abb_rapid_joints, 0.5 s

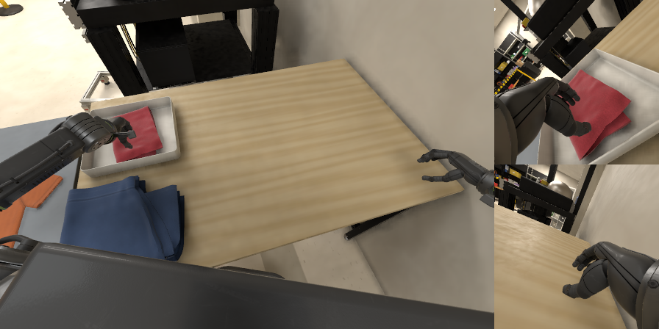R joints -8 57 11 83 112 -49 -44, 485 -446 102, 26 44 -86, 91 20 37, 37, tips 13 15 105, 17 64 106, 4 64 106, -11 64 102, -23 66 92. L joints -2 69 -12 109 29 -56 59, 484 443 84, 11 4 -99, -91 -39 -12, 43, tips 13 -11 104, 17 -67 105, 3 -67 105, -11 -67 102, -23 -69 92. Torso joints 747. Base. Head 8 58. Camera 120 9 603, 52 7 -85, 14 -99 0
T_ROB_R: MoveAbsJ [-8.0,56.8,11.2,83.2,111.8,-48.9,-43.7], vmax, fine, tool0;
T_ROB_R: g_MoveTo 36.8;
T_ROB_R: Set_thumb [13.1,14.7,105.0];
T_ROB_R: Set_index [17.2,63.9,105.8];
T_ROB_R: Set_middle [3.9,64.4,105.5];
T_ROB_R: Set_ring [-10.7,64.4,102.2];
T_ROB_R: Set_little [-23.1,66.0,91.7];
T_ROB_L: MoveAbsJ [-2.3,69.0,-12.1,109.3,28.9,-56.3,59.0], vmax, fine, tool0;
T_ROB_L: g_MoveTo 43.2;
T_ROB_L: Set_thumb [12.8,-11.3,104.4];
T_ROB_L: Set_index [17.5,-67.3,105.1];
T_ROB_L: Set_middle [3.3,-66.9,105.1];
T_ROB_L: Set_ring [-10.5,-67.4,102.3];
T_ROB_L: Set_little [-23.3,-69.0,91.8];
Set_torso [747.4];
Set_base [0.0,0.0,0.0];
Set_head [8.1,58.0];

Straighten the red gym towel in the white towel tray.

T_ROB_R: g_MoveTo 37.0;
T_ROB_R: Set_thumb [12.9,14.7,105.0];
T_ROB_R: Set_middle [3.9,64.3,105.6];
T_ROB_R: Set_ring [-10.6,64.4,102.2];
T_ROB_R: Set_little [-22.8,65.9,91.5];
T_ROB_L: MoveAbsJ [-3.5,71.2,-10.0,113.6,29.2,-59.2,61.2], vmax, fine, tool0;
T_ROB_L: g_MoveTo 43.0;
T_ROB_L: Set_thumb [12.9,-11.3,104.2];
T_ROB_L: Set_index [17.4,-67.4,105.1];
T_ROB_L: Set_middle [3.4,-66.4,105.0];
T_ROB_L: Set_ring [-10.5,-66.8,102.3];
T_ROB_L: Set_little [-23.0,-69.3,92.0];
Set_base [0.1,0.0,0.0];
Set_head [8.2,58.0];
